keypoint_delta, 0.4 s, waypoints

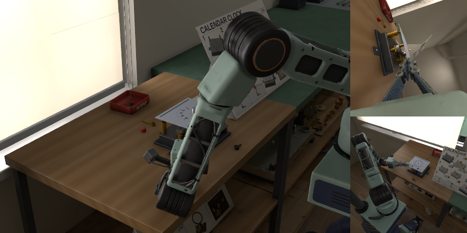R 49 590 1045, 18 0 98, 1 -100 0, 1. Base. Camera 671, 0 46 89, 100 0 0

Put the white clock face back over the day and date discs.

R500506500499496500499505500 B500500500
